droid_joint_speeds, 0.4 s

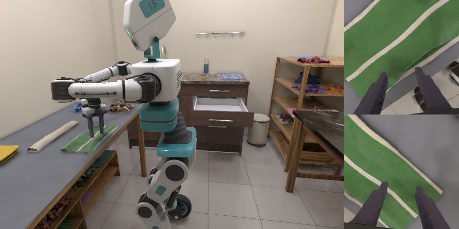R joints 92 16 -103 72 -80 82 21, 520 -83 848, -8 -1 -100, 54 -84 -4, 53. L joints 94 23 -105 108 84 -76 57, 410 52 838, 9 -1 -100, -50 -87 -4, 53. Torso joints 326. Base. Camera -192 1058 1351, 14 -93 -35, -99 -15 -2

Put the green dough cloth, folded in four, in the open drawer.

[-0.07, -0.35, -0.02, -0.46, 0.07, 0.02, 0.46, 0.56, -0.06, -0.20, 0.03, -0.09, -0.09, -0.03, 0.75, 0.58, -0.002, 0.000, 0.000, 0.000]
